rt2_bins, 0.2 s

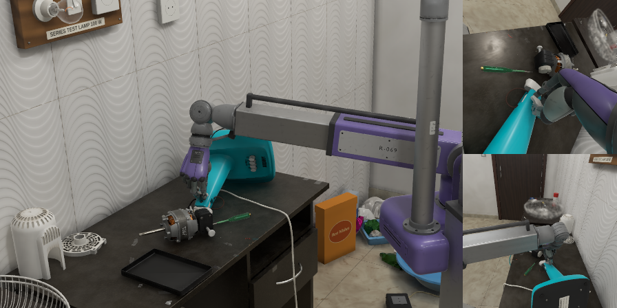R 348 655 68, 28 -4 -96, -87 42 -27, 9, tips 15 34 121, 23 60 122, 2 57 123, -8 29 65, -17 31 57. Camera -1461 875 898, 92 -16 -37, -19 -98 -5

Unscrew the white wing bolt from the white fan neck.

0 127 129 133 135 126 107 229 128 128 128 128 128 128 128 129 128 129 128 128 128 128 127
